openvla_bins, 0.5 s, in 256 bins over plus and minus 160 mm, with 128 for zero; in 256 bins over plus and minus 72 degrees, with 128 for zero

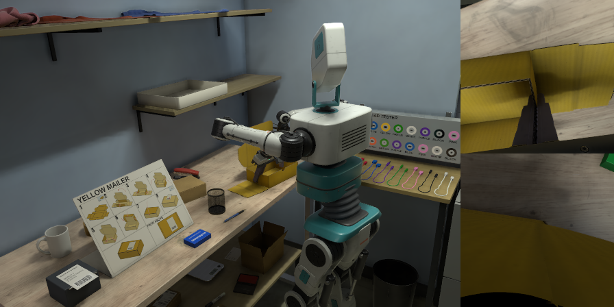R 285 56 2145, 5 94 35, 72 -28 64, 24. L 131 128 2000, -25 76 61, -71 28 -64, 2. Base. Camera 850, -5 -94 -35

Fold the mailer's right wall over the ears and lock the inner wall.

128 128 128 128 128 128 0 127 136 131 128 128 127 84 128 128 128
